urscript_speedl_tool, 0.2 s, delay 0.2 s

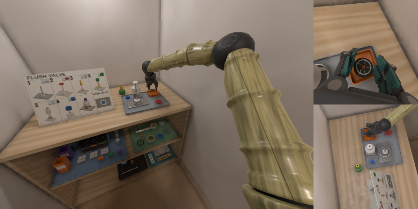R -34 369 858, 10 84 54, 98 0 -19, 54. Base. Camera 450, 0 54 84, 100 0 0

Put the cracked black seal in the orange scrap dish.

speedl(in_tool([-0.005, 0.001, 0.001, 0.00, 0.00, 0.00]), a=5)
rq_move(148)
set_base([0.000, 0.000, 0.00])
